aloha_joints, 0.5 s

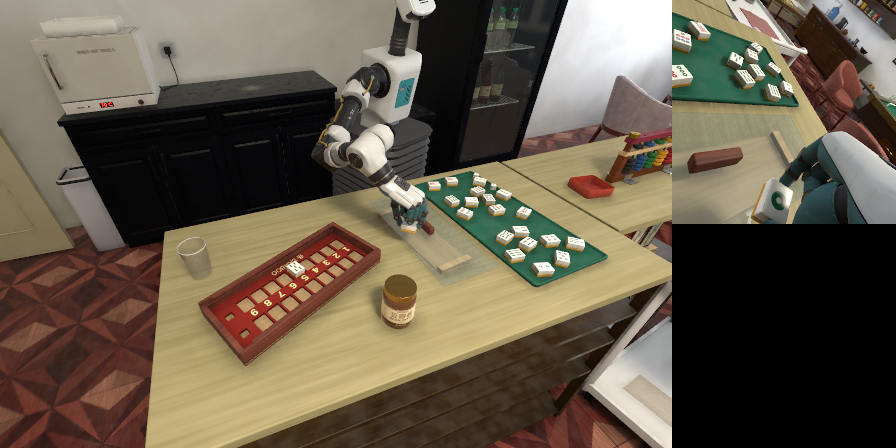R joints 45 54 85 71 -83 -25, 572 -492 85, 10 4 -99, 90 41 11, 20, tips 15 23 124, 15 72 125, 7 44 63, -10 42 57, -22 42 51. Torso joints 203. Base. Camera 1004 -1081 611, -63 50 -60, 64 77 -3
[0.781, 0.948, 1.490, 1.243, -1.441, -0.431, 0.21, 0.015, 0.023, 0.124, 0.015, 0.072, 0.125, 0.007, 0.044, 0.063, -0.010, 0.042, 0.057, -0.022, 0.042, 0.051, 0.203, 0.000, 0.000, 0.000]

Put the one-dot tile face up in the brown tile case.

[0.605, 1.202, 1.352, 1.401, -1.196, -0.386, 0.05, 0.016, 0.036, 0.122, 0.017, 0.057, 0.122, 0.007, 0.045, 0.062, -0.010, 0.042, 0.057, -0.021, 0.042, 0.051, 0.203, 0.000, 0.000, 0.000]
